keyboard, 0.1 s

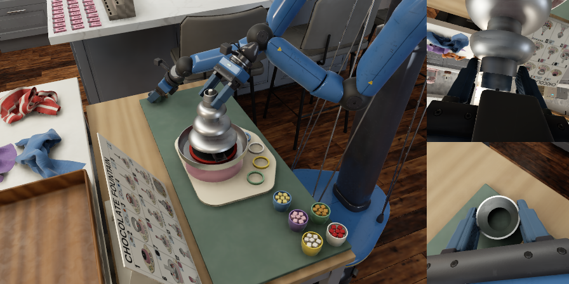R -276 797 1265, -67 71 23, 33 0 94, 56. L -27 558 859, -65 64 -40, 52 0 -85, 59. Base. Camera 835, -2 64 76, 100 3 0

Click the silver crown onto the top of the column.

R> a1 r1 x10 L> r1
